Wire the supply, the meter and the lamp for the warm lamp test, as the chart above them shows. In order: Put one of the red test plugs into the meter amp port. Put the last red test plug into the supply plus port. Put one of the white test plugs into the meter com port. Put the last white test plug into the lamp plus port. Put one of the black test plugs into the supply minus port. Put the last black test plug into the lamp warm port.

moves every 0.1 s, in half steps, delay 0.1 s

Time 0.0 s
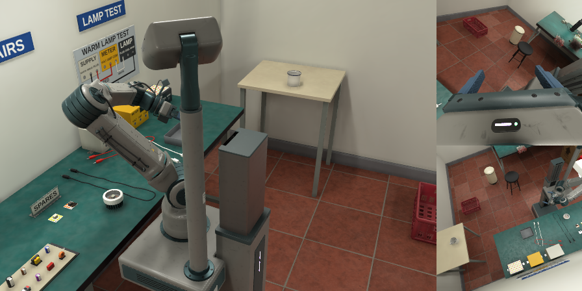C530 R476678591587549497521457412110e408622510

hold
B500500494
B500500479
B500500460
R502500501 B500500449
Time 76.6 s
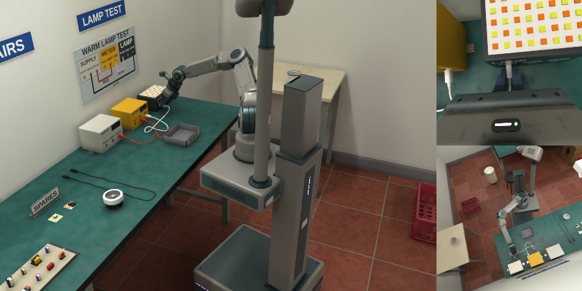C530 R423745772451584522542500591011e524665719

hold
hold
R497498501
R500498500501500503500
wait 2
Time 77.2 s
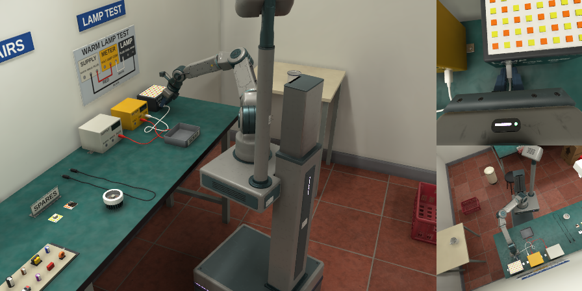C530 R423745772451584523542500591011e524665719

R500498500502500501515
hold
hold
hold
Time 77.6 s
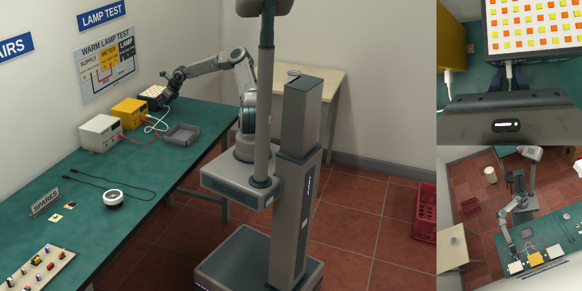C530 R423744772451584523542500591026e524665719

R505496498
R527476483
R548456464
R537450435501500503500
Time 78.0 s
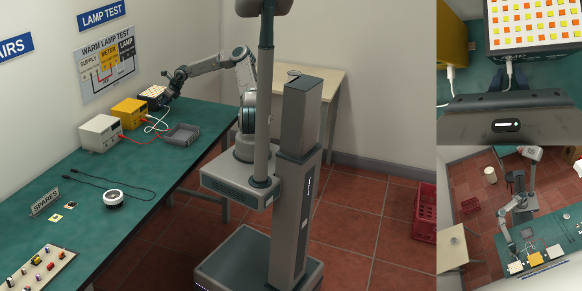C530 R427741770451584523542500591026e526662718

R506462409499498502530
R473480395499498502500
R456492396
R445500396501500503500
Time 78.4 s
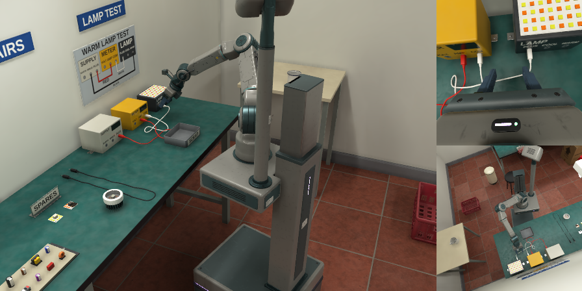C530 R427735751449583524542500591056e530646711

R443500395
R446498394
R445498396
R444500397501500503500e422460434
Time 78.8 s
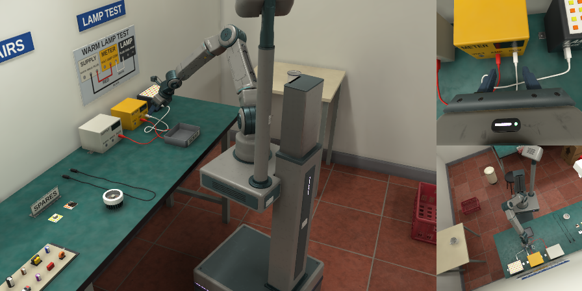C530 R415734729448582524542500591056e514633699

R445500396e432472440
R447498396
R447498396499500502500
R445498396501500503500
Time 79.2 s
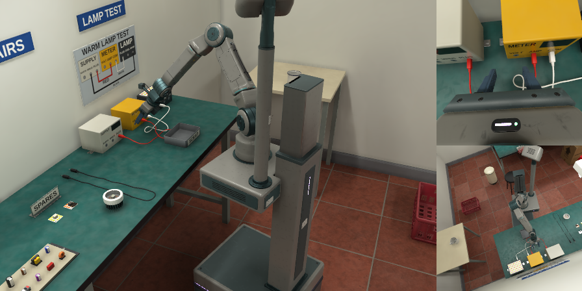C530 R402734708446581525542500591056e499627687

R445498396
R444498397501500503500e451512477
R446498398e450516479
R446498398501500503500
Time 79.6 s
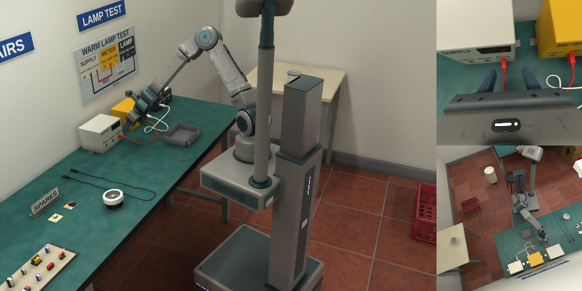C530 R392733689445580525542500591056e489628681

R445498396
R445498396501500503500
R446498398
R443498399501500503500
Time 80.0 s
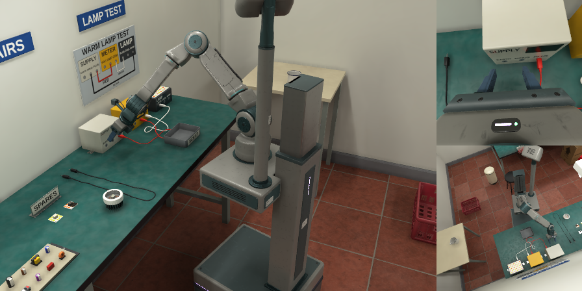C530 R379733665444578526542500591056e477632674

R441498399
R441502400501500503500e441538455
R437504403500500504500e441544455
R433508408
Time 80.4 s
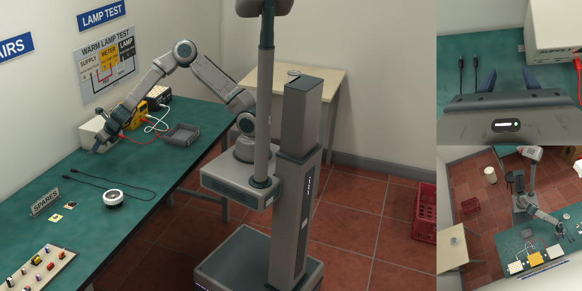C530 R366733643443577527542500591056e465638664

R430510411501500503500
R438512426501500503500
R449512446
R473506471501500503500
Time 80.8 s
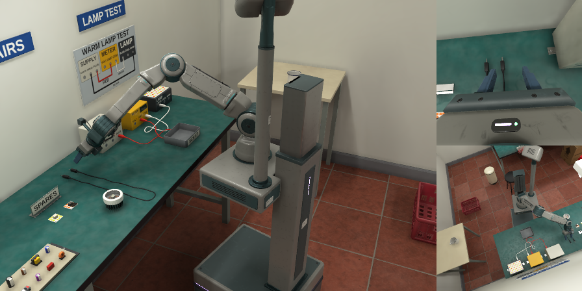C530 R352735626441576527542500591056e453648653

R491500490
R500498500
hold
R497504501500498500470
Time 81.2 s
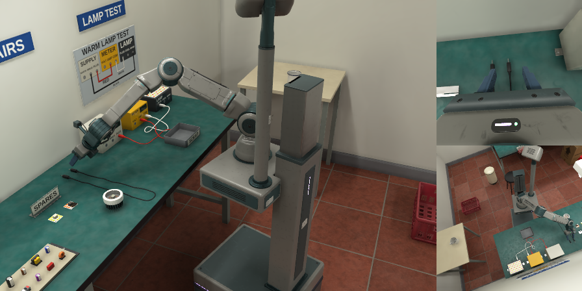C530 R350736624441576528542500591056e450651649

R482524507
R465548515500498500500
R466560514
R479554508499498502500
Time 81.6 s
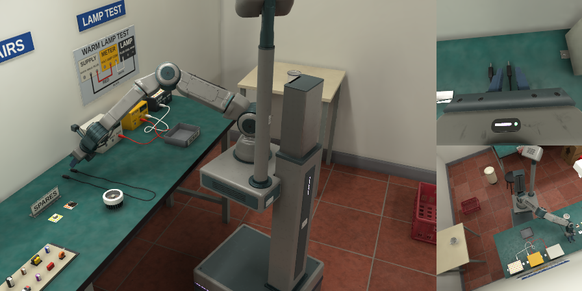C530 R345743626441576527541500591026e448656649

R492536503499498502500
R497520501
hold
R500502500
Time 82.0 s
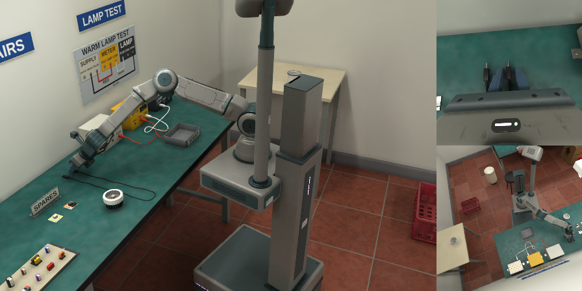C530 R343749627440575526540500592026e445662649

R500500500
R500500500500500500474
hold
hold
hold
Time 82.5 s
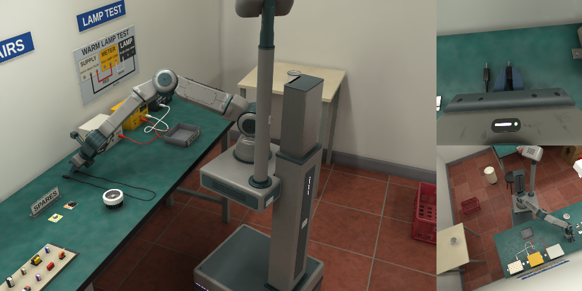C530 R343749627440575526540500592011e445662648

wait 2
R514464508
R527428518
R544410534
R558422547e556424548
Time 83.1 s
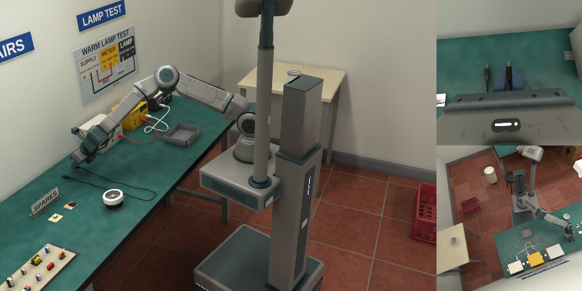C530 R345745627440575526540500592011e448656651

R571450563
R579474575500502500500
R583492581
R581502581
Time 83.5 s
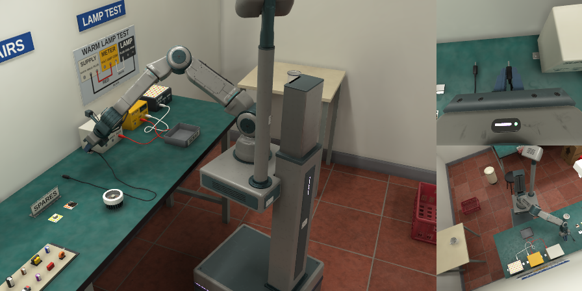C530 R360731640440575526540500591011e461641661

R577514585
R568524590
R556538592e537500555
R544548589500502500500
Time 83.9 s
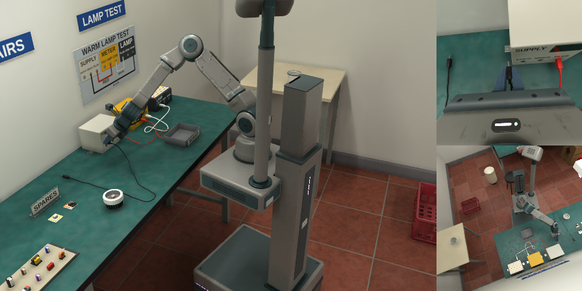C530 R376733658440575527541500591011e473633670

R530550576
R517542557
R508526532
hold
